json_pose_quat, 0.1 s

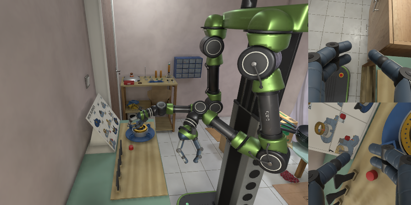R 563 -245 138, 72 -7 -70, -63 -49 -60, 29, tips 0 -23 145, 12 22 147, -12 24 146. L 292 220 231, 0 67 -74, 100 0 0, 26, tips 0 22 145, 12 -21 146, -12 -21 146. Base. Camera 519 831 784, -9 -91 -40, -99 10 0
{"right": {"position": [0.563, -0.245, 0.138], "rotation": [0.168, -0.787, 0.477, -0.353], "gripper": 0.029, "thumb": [0.000, -0.023, 0.145], "index": [0.012, 0.022, 0.147], "middle": [-0.012, 0.024, 0.146]}, "left": {"position": [0.292, 0.220, 0.231], "rotation": [0.252, -0.661, -0.659, -0.254], "gripper": 0.026, "thumb": [0.000, 0.022, 0.145], "index": [0.012, -0.021, 0.146], "middle": [-0.012, -0.021, 0.146]}, "base": [0.000, 0.000, 0.000]}

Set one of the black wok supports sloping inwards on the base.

{"right": {"position": [0.575, -0.218, 0.133], "rotation": [0.133, -0.735, 0.515, -0.419], "gripper": 0.027, "thumb": [0.000, -0.024, 0.145], "index": [0.012, 0.021, 0.147], "middle": [-0.012, 0.024, 0.147]}, "left": {"thumb": [0.000, 0.023, 0.145]}}
